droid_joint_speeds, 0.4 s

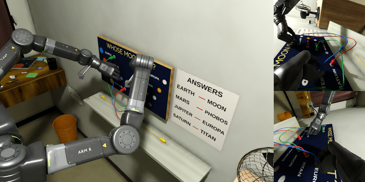R joints 81 21 -43 68 77 -66 -66, 664 -74 1178, 68 10 -73, 0 99 14, 0, tips 16 36 124, 16 58 125, 7 45 63, -10 43 56, -22 42 51. L joints 118 28 -140 76 21 19 42, 661 122 1058, 70 -10 -71, -1 99 -14, 1, tips 18 -35 124, 16 -57 125, 7 -45 62, -10 -43 56, -22 -42 51. Torso joints 315. Base. Camera 17 -720 1695, 57 60 -57, 73 -68 0

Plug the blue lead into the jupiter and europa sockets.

[-0.02, 0.04, 0.00, 0.11, -0.02, -0.01, 0.07, 0.96, 0.002, -0.053, 0.015, -0.010, 0.049, 0.018, 0.000, 0.000, 0.000, 0.000, 0.000, 0.000, 0.000, 0.000, 0.000, 0.03, 0.03, 0.00, 0.08, -0.01, -0.04, -0.01, 0.96, 0.000, 0.053, 0.017, -0.008, -0.049, 0.018, 0.000, 0.000, 0.000, 0.000, 0.000, 0.000, 0.000, 0.000, 0.000, 0.000, 0.001, 0.000, 0.000]
